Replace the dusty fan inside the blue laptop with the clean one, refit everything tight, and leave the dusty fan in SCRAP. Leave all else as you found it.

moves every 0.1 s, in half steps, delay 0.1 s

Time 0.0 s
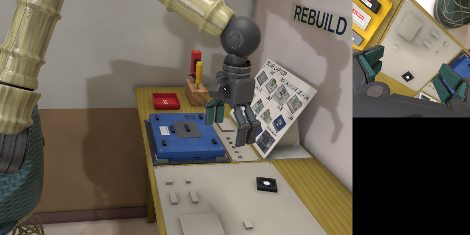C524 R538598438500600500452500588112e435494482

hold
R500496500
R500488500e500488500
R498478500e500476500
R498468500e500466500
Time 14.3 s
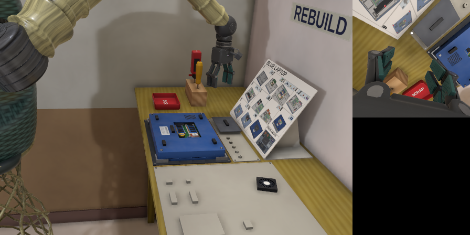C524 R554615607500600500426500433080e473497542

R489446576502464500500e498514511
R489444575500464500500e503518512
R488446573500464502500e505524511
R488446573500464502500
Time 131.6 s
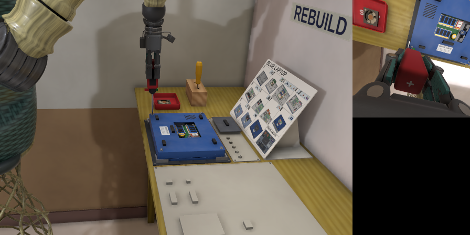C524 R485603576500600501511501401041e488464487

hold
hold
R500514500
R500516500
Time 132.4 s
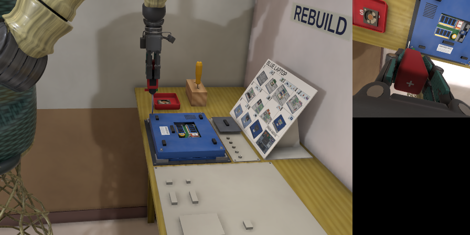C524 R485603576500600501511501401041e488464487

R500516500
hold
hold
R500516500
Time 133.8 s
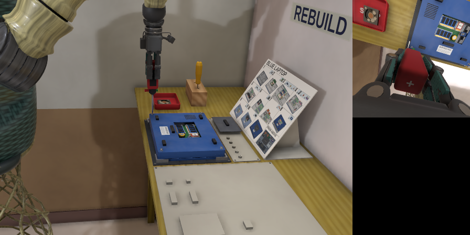C524 R485604576500600501514501401041e489465486

R500466490
R504460456
R510472420
R514486400500502500500
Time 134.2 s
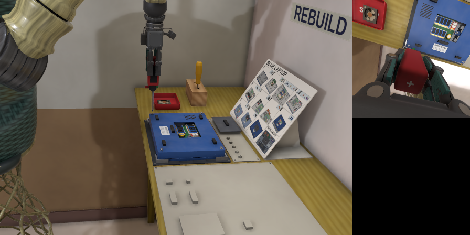C524 R486597566499600501515501401041e489461475

R517494395
R514496394500502500500
R514496392
R514496392498502500500
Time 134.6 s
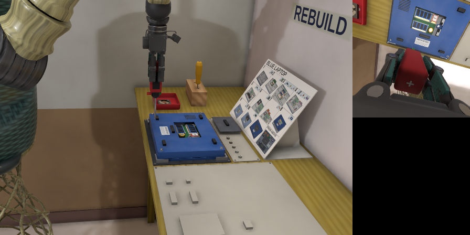C524 R489597543499600502513502401041e490458453

R516496392
R516496394
R514496394
R513496396498502499500e485510393
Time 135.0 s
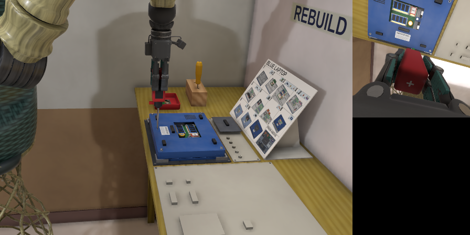C524 R493596519498600502513502401041e488458429

R513496405e482514397
R510496428498502500500e482510422
R508496453
R503498477
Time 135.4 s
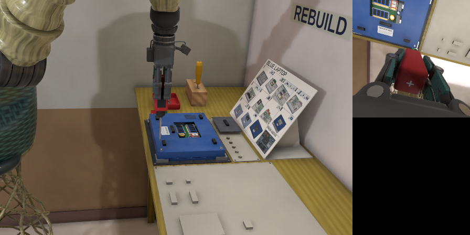C524 R495596503498600502511502401041e485461410

hold
hold
hold
hold
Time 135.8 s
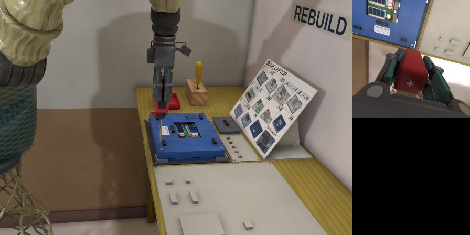C524 R495596502498600501511501401041e484460410

hold
R500504502
R505518505
R508528506
R505528503
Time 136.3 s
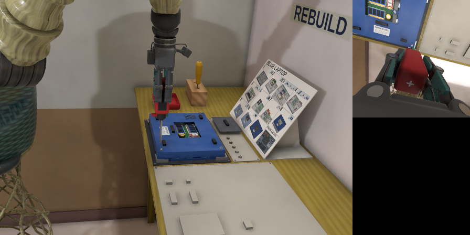C524 R496599502498600501511501401041e487461414

R500524500
R498516500
R498514500
hold
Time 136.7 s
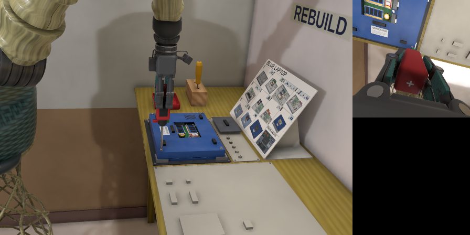C524 R496603503499600501511501401041e488461417

hold
hold
hold
hold
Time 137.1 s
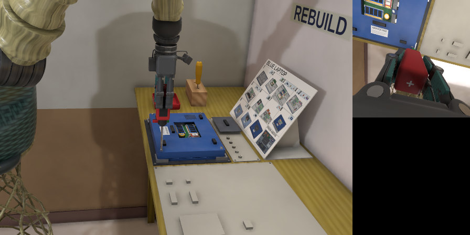C524 R496603503498600501511501401041e488461416

hold
hold
hold
R500514500
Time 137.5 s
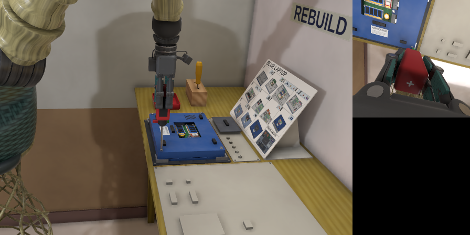C524 R496603503498600501511501401041e488461417

hold
hold
hold
hold
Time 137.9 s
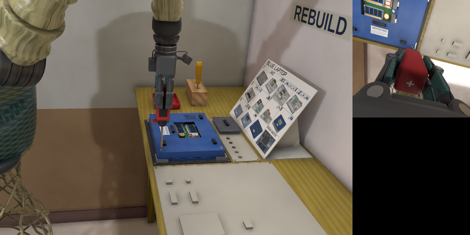C524 R496603503498600501511501401041e488461417

hold
hold
hold
R500514500
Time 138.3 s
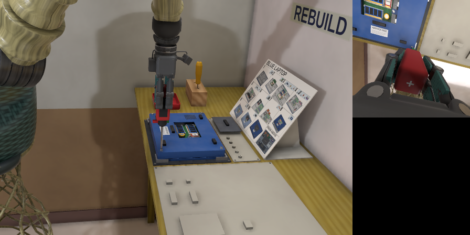C524 R496603503498600501511501401041e488461417

hold
hold
hold
hold
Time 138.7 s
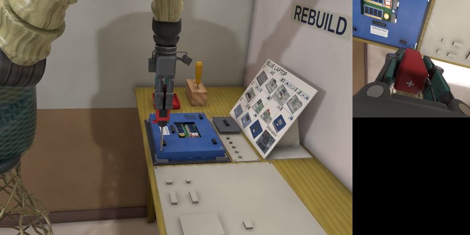C524 R496603503498600501511501401041e489461417

R500514500
hold
hold
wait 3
R500508500502500500500
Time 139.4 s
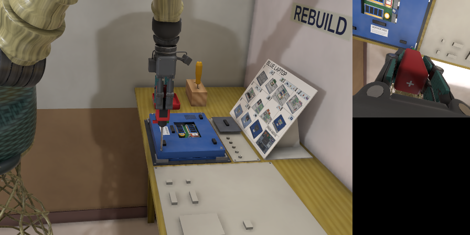C524 R496603503498600501513501401041e489462417

R500498500502498500500
R500480500
R508462500
R538460505
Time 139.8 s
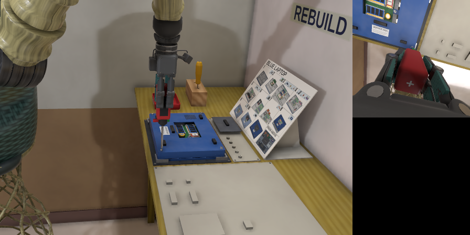C524 R497600503499600501514502401041e487461413

R573474512
R598488516
R606494516500502500500e537532502
R604494515e538532505
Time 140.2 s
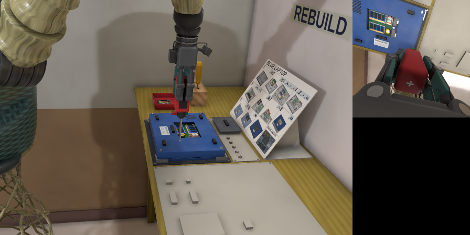C524 R517596506498600501513502401041e493467411

R602494515500502498500e536528512
R598494516e533526517
R592496516500502498500e528524516
R570496510501502498500
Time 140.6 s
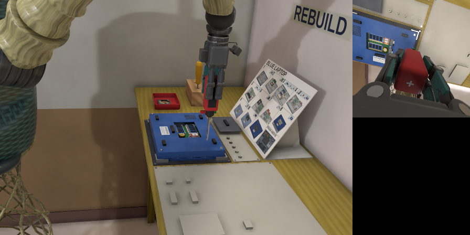C524 R539596509498600501512501401041e501474414

R545496506
R519494504
R503496503
hold
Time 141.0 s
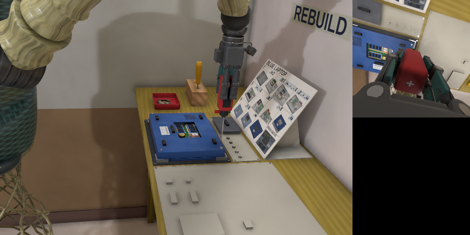C524 R546596509499600502512502401041e503475415

hold
R500500500
R503512503
R506524507
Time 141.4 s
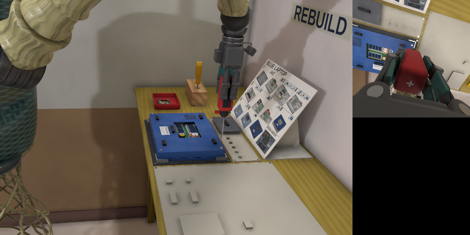C524 R546597510499600502512502401041e503476416

R505530505
R502530501
R498522500
R496514501
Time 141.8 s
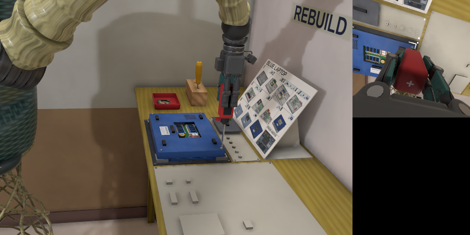C524 R547603510499600501512501401041e506478419

R498514500
hold
hold
hold
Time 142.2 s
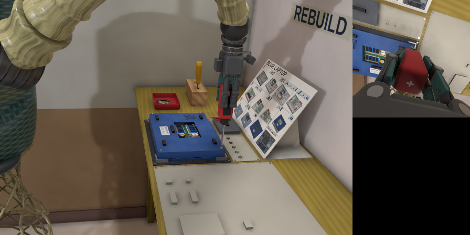C524 R547603510499600501512501401041e506477419

hold
hold
R500514500
hold
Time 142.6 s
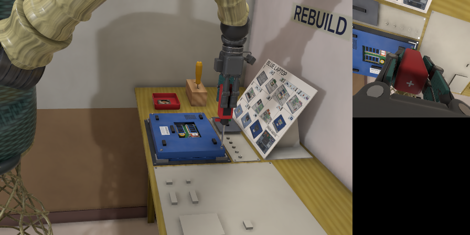C524 R547603510499600501512501401041e506477420

hold
hold
R500516500
hold
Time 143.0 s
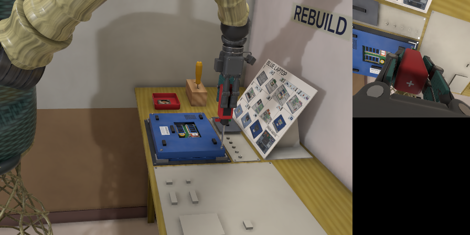C524 R547603510499600501512501401041e506478420

hold
hold
R500516500
hold
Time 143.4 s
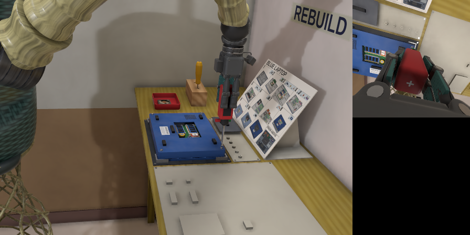C524 R547604510499600501512501401041e506478420

hold
hold
hold
hold
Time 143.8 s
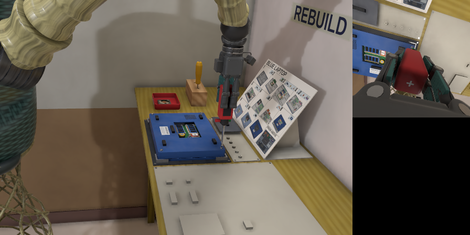C524 R547604510499600501512501401041e506478420

R500516500
hold
R500518500
hold
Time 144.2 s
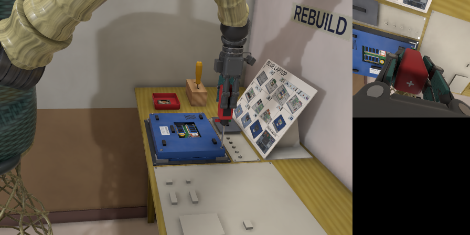C524 R547604511499600501512501401041e506478420

R500516500
hold
hold
R500510500502502500500
R500502500502498500500
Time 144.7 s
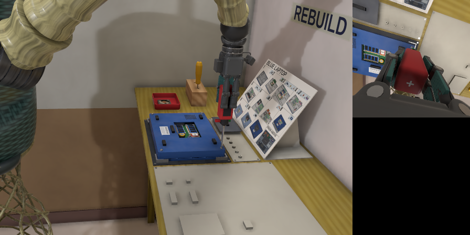C524 R547604511499600501514501401041e506478420

R500486500
R493470504
R469462524
R443470544500502500500
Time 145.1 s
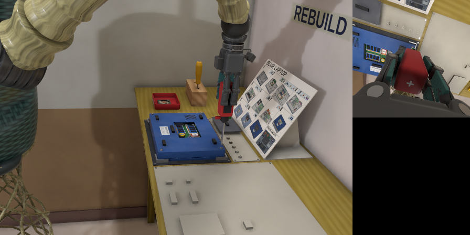C524 R544599512499600502515502401041e504475419

R427484558498504500500
R422496563498504500500
R428500560e490478556
R432500553502502501500
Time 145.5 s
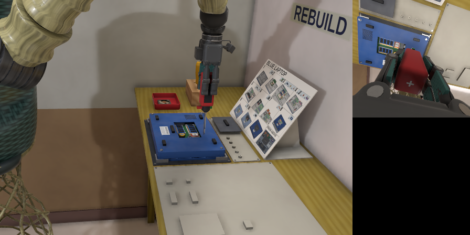C524 R528598526500600500512500401041e500468432

R448500541502502501500
R465498527500502500500
R483498514
hold
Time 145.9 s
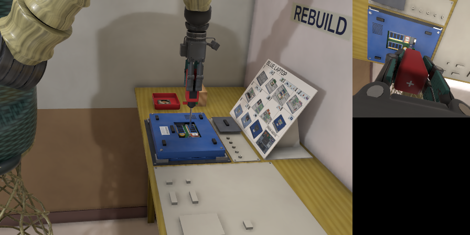C524 R520598532500600501511501401041e498466439

hold
hold
R498500500
R501510504
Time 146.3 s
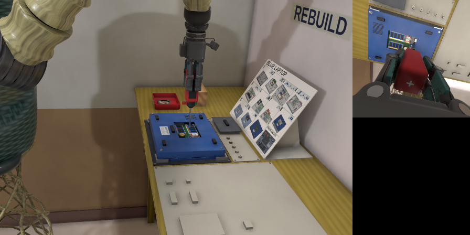C524 R520598532499600501511501401041e499466439

R505522505
R505530505
R502530501
R498520500
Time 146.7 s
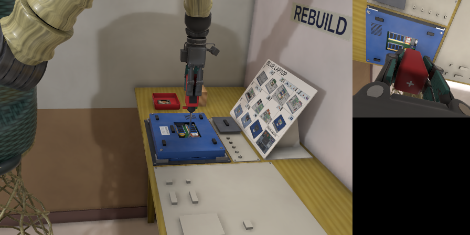C524 R521605533499600501511501401041e501468443

R498512500
R498512500502500500500
hold
R502514500
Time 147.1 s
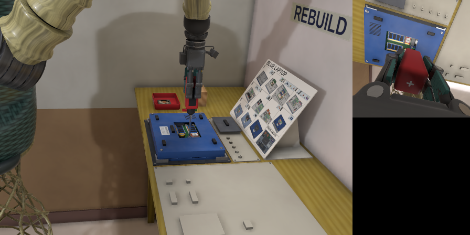C524 R521605533500600500511500401041e501468444

hold
hold
hold
hold
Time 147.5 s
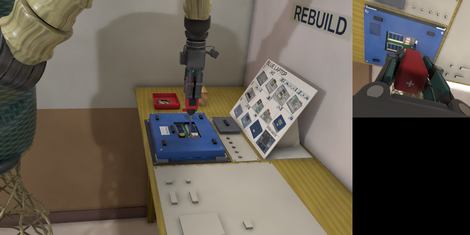C524 R521605533499600500511501401041e501468444

hold
R500512500
hold
R500514500
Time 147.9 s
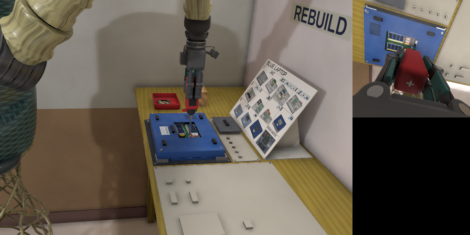C524 R521605533499600500511501401041e501468444

hold
R500516500
hold
hold
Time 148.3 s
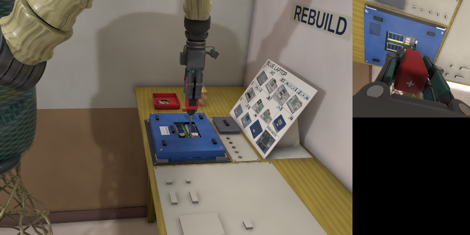C524 R521605533499600500511500401041e501468444

hold
R500516500
hold
R500516500
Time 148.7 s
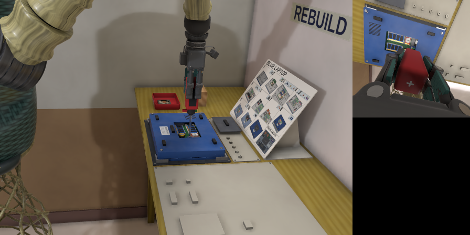C524 R521605533499600500511500401041e501468444

hold
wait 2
R500518500
hold
R500516500
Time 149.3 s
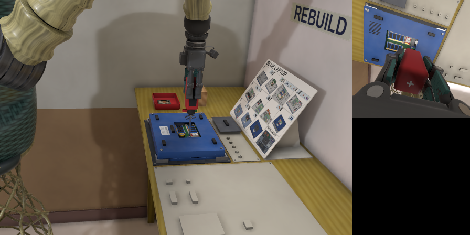C524 R521605533499600500513500401041e502468444

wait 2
R500510500502502501500
R502502500502498501500
R500488500
R501472506
R505460530
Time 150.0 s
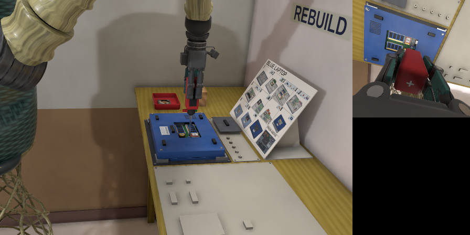C524 R521604533498600501514501401041e501468442

R513464556
R521480579
R525492591500502500500
R525494591
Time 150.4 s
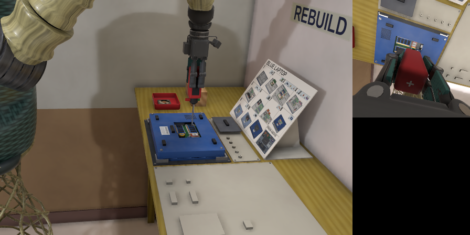C524 R525598546499600501514501401041e503470454

R523490591502502500500
R523490591
R523492591502502500500
R522494585
